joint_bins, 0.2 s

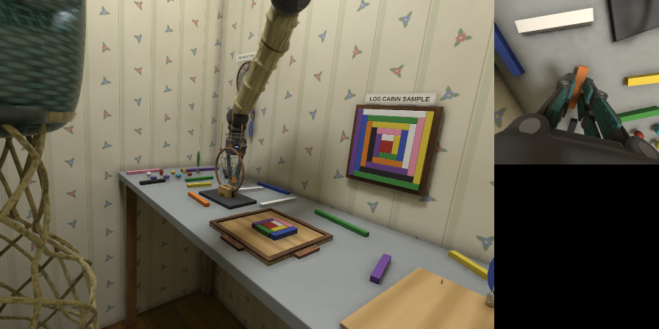R joints 99 10 39 82 -70 -43 20, 789 -7 44, 1 1 -100, -64 76 0, 15. Torso joints 777. Camera -91 -620 289, 83 52 -18, 54 -84 8

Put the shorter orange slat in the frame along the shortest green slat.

139 143 122 150 118 132 134 0 129
